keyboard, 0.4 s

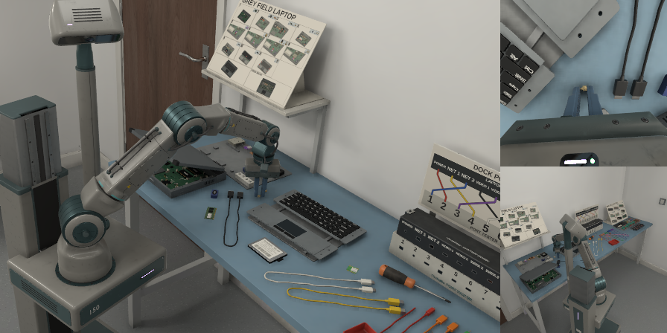R 111 995 1627, -1 100 1, -100 -1 -9, 12. Base. Camera 1013, 4 48 87, 100 -8 0

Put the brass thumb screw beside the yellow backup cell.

> a1 f7 x3
